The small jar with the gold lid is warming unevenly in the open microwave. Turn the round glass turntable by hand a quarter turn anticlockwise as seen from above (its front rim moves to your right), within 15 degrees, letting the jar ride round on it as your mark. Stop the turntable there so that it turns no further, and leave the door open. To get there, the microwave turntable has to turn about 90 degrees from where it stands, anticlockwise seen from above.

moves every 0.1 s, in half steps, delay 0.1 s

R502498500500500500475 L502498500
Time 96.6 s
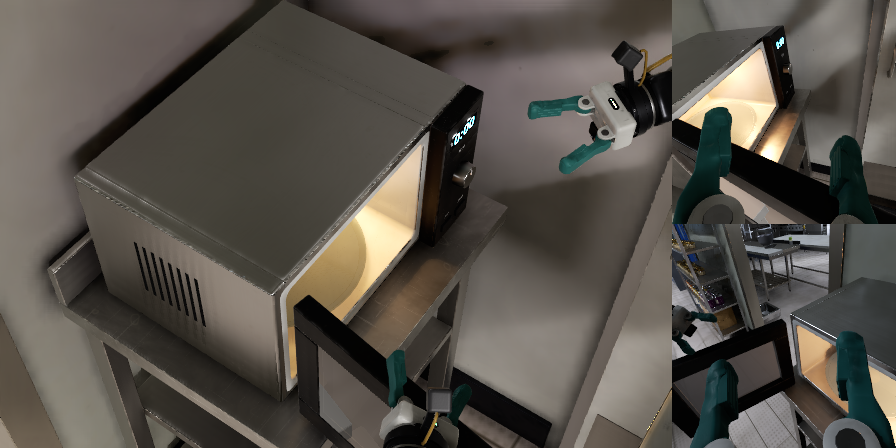C551 R557714459406513468466487593072e643654431 L521743395520518596587543474072e562687307

R492514500500502496500
R474540502498506492460
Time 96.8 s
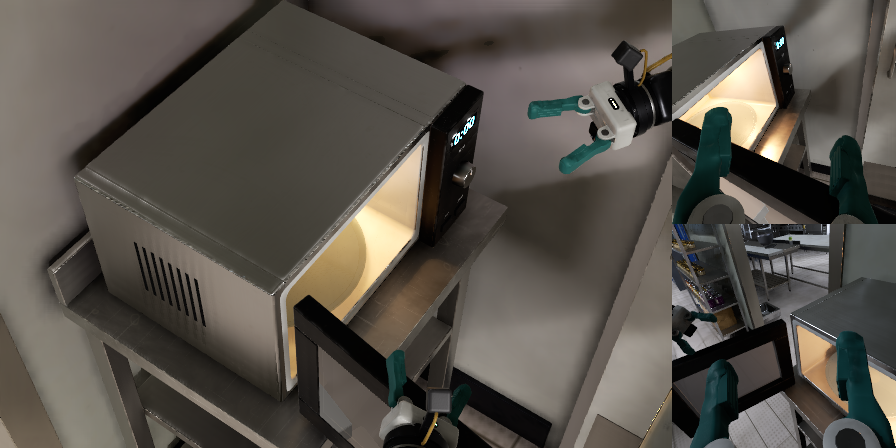C551 R555716459406515468467488594053e642654431 L521743395520518596587543474072e562687307

R456566503495510488460
R444582503495512484460
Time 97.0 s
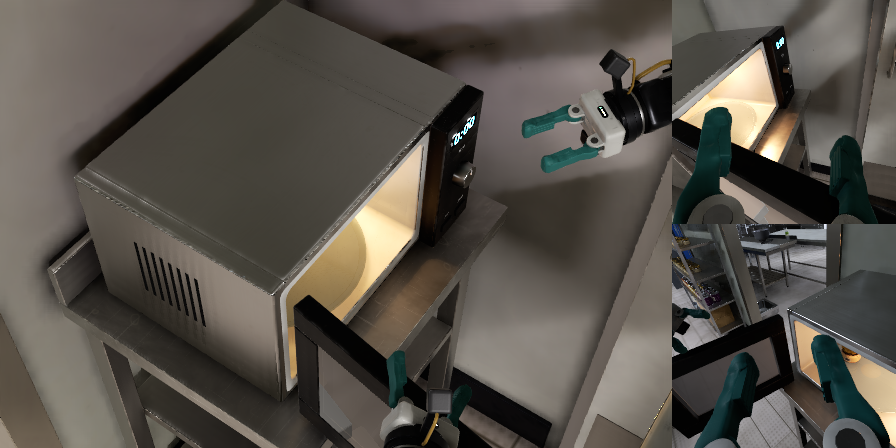C551 R552721459406517471469491595024e639654437 L521743395520518596587543474072e562687307

R440590504495514482500
R440594502495516480500
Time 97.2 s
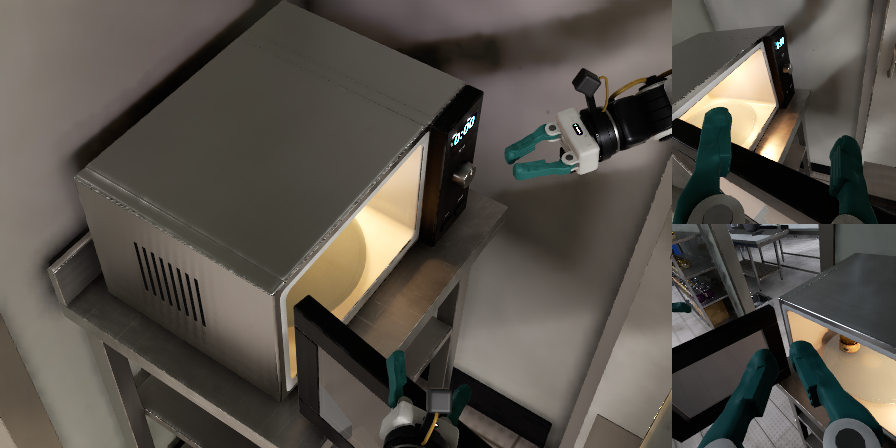C551 R543733459406524475473495596000e633657444 L520743395520518596587542474072e562687307

R440596500497518480500
R442596497497518480500
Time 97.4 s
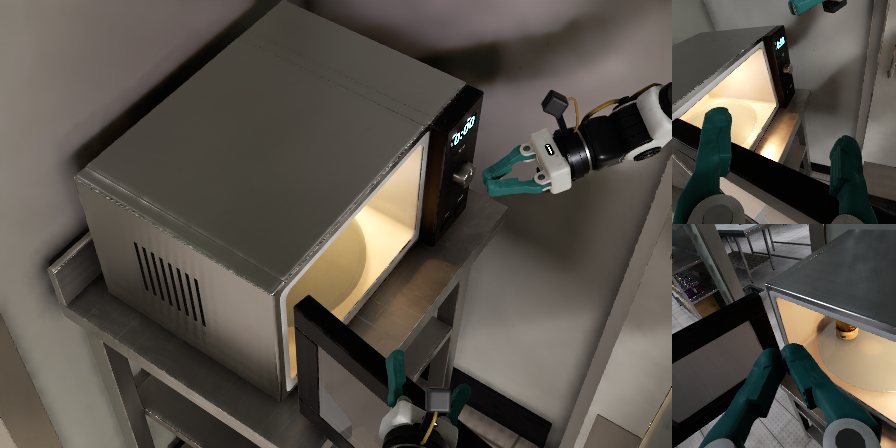C551 R536742459407530480479498598000e626660450 L520743395520518596587542474072e562687307

R442596495497518482500 L504498500
R444594495497518484500
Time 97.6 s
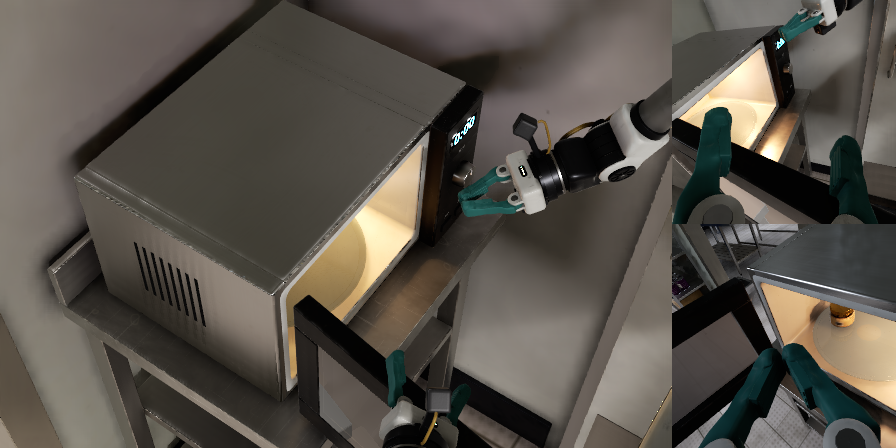C551 R530752459407535485484501599000e619665455 L520743395520518596587542474072e562687307

R444596495499520484500e412554501
R444594495499520484500e406554470
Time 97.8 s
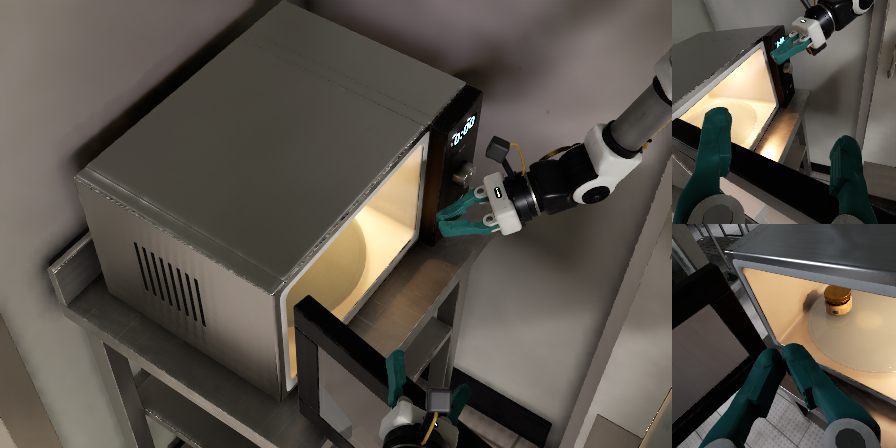C551 R525760459408538489489502599000e610671457 L520743395520518596587542474072e562687307

R444594493501520484500e405560454
R441596491501520486500e413568449
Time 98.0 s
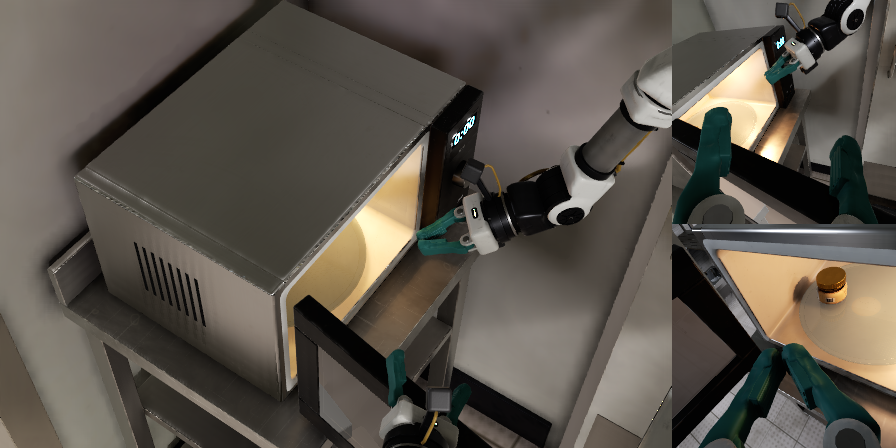C551 R519770458410543494495503600000e600677453 L520743395520518596587542474072e562687307

R442596493503522488500e418574441
R442594495503522488500e426580428
